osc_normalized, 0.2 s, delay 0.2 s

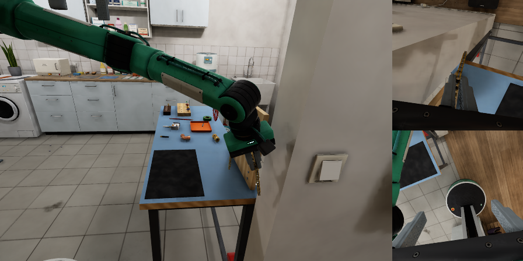R 500 32 1404, 0 0 -100, 0 -100 0, 110. L 853 134 1057, 34 26 -90, -92 -10 -38, 7. Camera 724 -326 1350, -7 91 -40, 100 9 3

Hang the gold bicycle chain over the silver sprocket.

[0.000, 0.002, 0.000, 0.000, 0.000, 0.000, -1.00, -0.040, 0.197, -0.110, 0.192, 0.010, -0.012, 1.00]
